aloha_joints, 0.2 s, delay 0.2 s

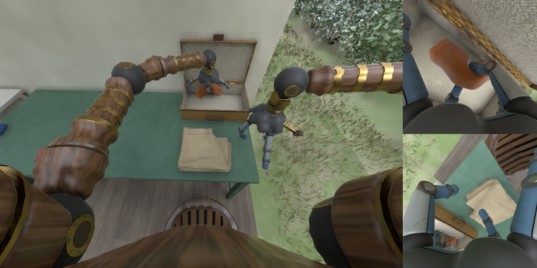R joints 67 106 -93 143 97 -75 -15, 438 -247 1037, 1 0 -100, 1 100 0, 77, tips 0 -48 179, 146 0 158, 0 49 179, -146 0 157. L joints 7 87 -100 59 74 -63 -130, 933 -51 931, 40 -5 -91, 91 -12 41, 10, tips 0 10 178, 140 0 161, -8 -20 178, -139 0 161. Torso joints 319. Base. Head 0 56. Camera 109 -2 1551, 55 0 -83, 1 -100 0
[0.130, 1.514, -1.743, 1.024, 1.289, -1.101, -2.276, 0.05, 0.000, 0.010, 0.178, 0.140, 0.000, 0.161, -0.008, -0.020, 0.178, -0.139, 0.000, 0.161, 1.175, 1.857, -1.617, 2.503, 1.697, -1.309, -0.256, 0.40, 0.000, -0.048, 0.179, 0.146, 0.000, 0.158, 0.000, 0.049, 0.179, -0.146, 0.000, 0.157, 0.319, 0.000, 0.000, 0.000, 0.005, 0.979]

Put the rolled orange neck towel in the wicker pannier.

[0.130, 1.485, -1.750, 1.013, 1.251, -1.048, -2.293, 0.00, 0.000, 0.003, 0.175, 0.140, 0.000, 0.161, 0.000, -0.010, 0.174, -0.140, 0.000, 0.161, 1.175, 1.857, -1.617, 2.503, 1.697, -1.309, -0.256, 0.40, 0.000, -0.048, 0.179, 0.145, 0.000, 0.158, 0.000, 0.049, 0.179, -0.145, 0.000, 0.158, 0.319, 0.000, 0.000, 0.000, 0.005, 0.979]
